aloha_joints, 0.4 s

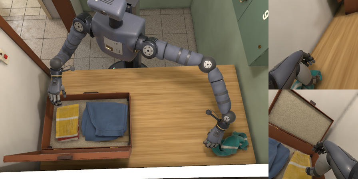R joints 23 27 -10 131 34 -75 18, 535 -156 204, 42 28 -86, 83 26 49, 60, tips 15 9 124, 21 84 125, 4 84 125, -13 84 122, -27 86 109. L joints 37 98 -68 57 -26 48 108, 371 742 80, 5 -1 -100, -99 10 -5, 44, tips 15 -17 124, 21 -76 125, 4 -76 125, -12 -77 122, -28 -79 109. Torso joints 648. Base. Camera 700 424 1402, -31 -16 -94, -41 91 -2
[0.649, 1.707, -1.184, 0.996, -0.449, 0.843, 1.884, 0.46, 0.015, -0.017, 0.124, 0.021, -0.076, 0.125, 0.004, -0.076, 0.125, -0.012, -0.077, 0.122, -0.028, -0.079, 0.109, 0.409, 0.477, -0.168, 2.284, 0.595, -1.317, 0.321, 0.63, 0.015, 0.009, 0.124, 0.021, 0.084, 0.125, 0.004, 0.084, 0.125, -0.013, 0.084, 0.122, -0.027, 0.086, 0.109, 0.648, 0.000, 0.000, 0.000]

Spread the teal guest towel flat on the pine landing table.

[0.642, 1.544, -1.077, 0.763, -0.660, 0.969, 1.910, 0.45, 0.015, -0.017, 0.124, 0.021, -0.076, 0.125, 0.004, -0.076, 0.125, -0.012, -0.077, 0.122, -0.028, -0.079, 0.109, 0.408, 0.478, -0.167, 2.284, 0.595, -1.316, 0.320, 0.63, 0.015, 0.009, 0.124, 0.021, 0.084, 0.125, 0.004, 0.084, 0.125, -0.013, 0.085, 0.122, -0.027, 0.086, 0.109, 0.648, 0.000, 0.000, 0.000]
